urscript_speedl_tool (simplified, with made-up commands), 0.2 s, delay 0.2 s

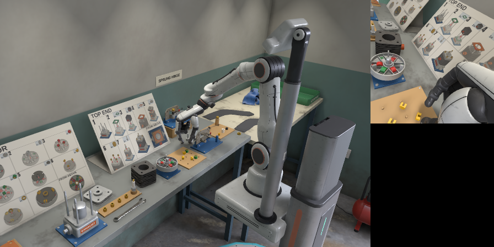R 43 789 1459, 2 97 -23, -100 1 -2, 8, tips 21 45 177, 30 87 178, 2 62 106, -14 57 94, -30 55 84. Base. Camera 875, 2 43 90, 100 -5 0

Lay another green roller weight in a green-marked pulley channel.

speedl(in_tool([-0.013, -0.007, 0.009, -0.01, -0.01, 0.04]), a=5)
rq_move(238)
set_thumb([0.000, 0.000, 0.000])
set_index([0.000, 0.000, 0.000])
set_middle([0.000, 0.000, 0.000])
set_ring([0.000, 0.000, 0.000])
set_little([0.000, 0.000, 0.000])
set_base([0.000, 0.000, 0.00])
